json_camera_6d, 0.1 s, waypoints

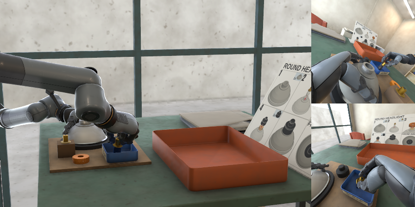R -104 101 1227, -20 64 74, 93 -11 34, 12, tips 17 29 124, 24 58 126, 6 56 124, -13 42 57. L -229 88 1397, 23 56 -80, -97 13 -18, 96, tips 21 16 121, 31 -120 117, 6 -109 123, -22 -144 97. Base. Camera 388, -1 -98 -18
{"right": {"position": [-0.104, 0.101, 1.227], "rotation": [-0.301, -0.760, 0.577, 0.933, -0.110, 0.341], "gripper": 0.012, "thumb": [0.017, 0.029, 0.124], "index": [0.024, 0.058, 0.126], "middle": [0.006, 0.056, 0.124], "ring": [-0.013, 0.042, 0.057]}, "left": {"position": [-0.229, 0.088, 1.397], "rotation": [-0.003, -0.820, -0.572, -0.974, 0.132, -0.183], "gripper": 0.096, "thumb": [0.021, 0.016, 0.121], "index": [0.031, -0.120, 0.117], "middle": [0.006, -0.109, 0.123], "ring": [-0.022, -0.144, 0.097]}, "base": [0.000, 0.000, 0.000]}

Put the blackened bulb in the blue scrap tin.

{"right": {"position": [-0.106, 0.086, 1.225], "rotation": [-0.291, -0.763, 0.577, 0.936, -0.104, 0.335], "gripper": 0.030, "thumb": [0.017, 0.019, 0.124], "index": [0.025, 0.071, 0.125], "middle": [0.006, 0.069, 0.124], "ring": [-0.013, 0.041, 0.062]}, "left": {"position": [-0.228, 0.095, 1.399], "rotation": [0.015, -0.814, -0.581, -0.978, 0.111, -0.180], "gripper": 0.096, "thumb": [0.017, 0.006, 0.124], "index": [0.031, -0.120, 0.117], "middle": [0.006, -0.097, 0.125], "ring": [-0.022, -0.144, 0.097]}, "base": [0.000, 0.000, 0.000]}
